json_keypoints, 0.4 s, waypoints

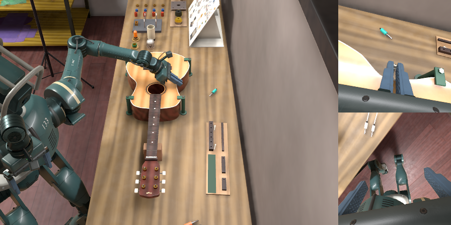R 324 -139 1152, 0 0 -100, 0 -100 0, 110. L 239 710 908, 60 45 -66, 59 -81 -2, 7. Base. Camera 1122 -474 2132, -45 56 -69, 79 61 -2
{"right": {"points": [324.0, -139.4, 1272.0, 324.0, -74.2, 1152.1, 323.9, -204.2, 1151.9]}, "left": {"points": [167.6, 656.4, 987.6, 247.1, 699.8, 907.7, 231.4, 721.1, 908.1]}, "base": [0.0, 0.0, 0.000]}

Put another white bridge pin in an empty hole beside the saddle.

{"right": {"points": [323.8, -139.5, 1272.1, 323.9, -74.3, 1152.2, 323.8, -204.3, 1152.0]}, "left": {"points": [156.7, 649.1, 972.7, 242.2, 696.1, 901.7, 226.7, 717.5, 902.1]}, "base": [0.0, 0.0, 0.001]}
